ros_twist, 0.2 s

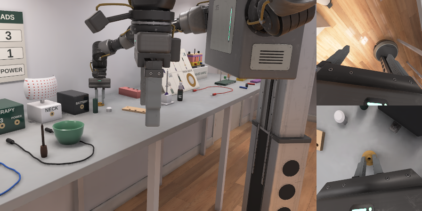R 568 -558 19, -2 30 -95, 100 4 0, 19. L 410 483 276, 0 0 -100, 0 -100 0, 110. Base. Camera 454 946 403, -12 -96 -26, -99 12 4

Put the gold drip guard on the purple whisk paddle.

right_twist: {linear: {x: -0.003, y: 0.019, z: 0.106}, angular: {x: -0.02, y: 0.01, z: -0.11}}
right_gripper: {position: 0.000}
left_twist: {linear: {x: 0.000, y: 0.000, z: 0.000}, angular: {x: 0.00, y: 0.00, z: 0.00}}
left_gripper: {position: 0.110}
cmd_vel: {linear: {x: 0.000, y: 0.000}, angular: {z: 0.00}}
